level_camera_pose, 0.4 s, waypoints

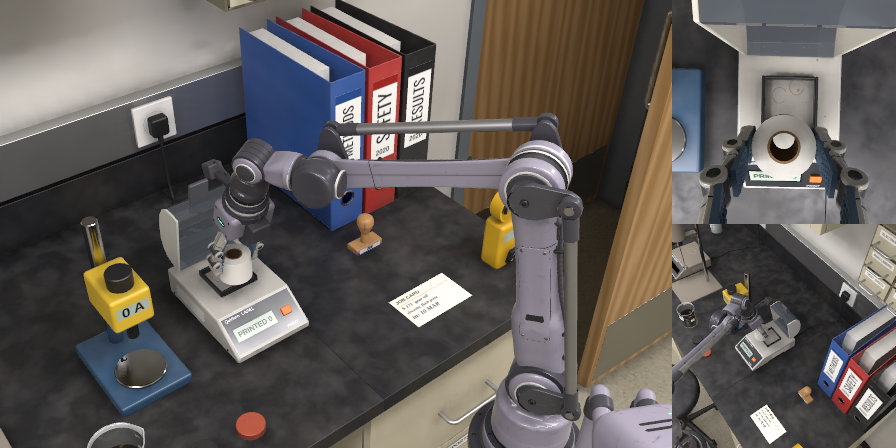R -162 836 997, -21 94 27, 78 0 62, 53. Camera 1881, 0 61 79, 100 0 0
R460709499479594527578500562053

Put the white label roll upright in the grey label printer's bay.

R455713507478594527578500562042
